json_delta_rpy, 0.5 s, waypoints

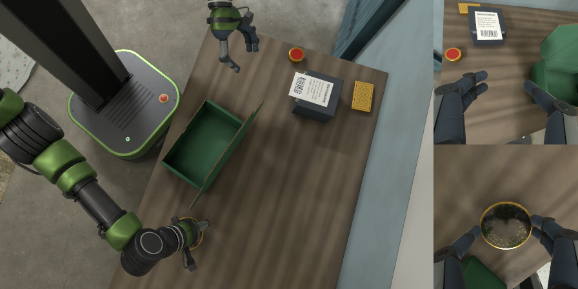R 680 -223 37, 4 -3 -100, -43 -90 1, 82, tips 0 -50 145, 12 49 147, -12 49 147. L 506 242 149, 64 -5 -77, 8 -99 14, 61, tips 0 40 145, 12 -39 147, -12 -38 147. Base. Camera 710 -117 929, -14 15 -98, 78 63 -1

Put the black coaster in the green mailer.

{"right": {"position": {"x": -27.2, "y": -25.9, "z": 89.0}, "rotation": {"roll": -0.1, "pitch": 0.0, "yaw": 7.2}, "grip": 0.53, "thumb": {"thumb_x": 0.0, "thumb_y": 11.7, "thumb_z": 0.0}, "index": {"index_x": 0.0, "index_y": -8.8, "index_z": -0.2}, "middle": {"middle_x": 0.0, "middle_y": -10.7, "middle_z": 0.0}}, "left": {"position": {"x": -0.4, "y": 0.1, "z": 0.1}, "grip": 0.49, "thumb": {"thumb_x": 0.0, "thumb_y": 0.3, "thumb_z": 0.0}, "index": {"index_x": 0.0, "index_y": -0.1, "index_z": -0.1}, "middle": {"middle_x": 0.0, "middle_y": -0.1, "middle_z": -0.1}}}
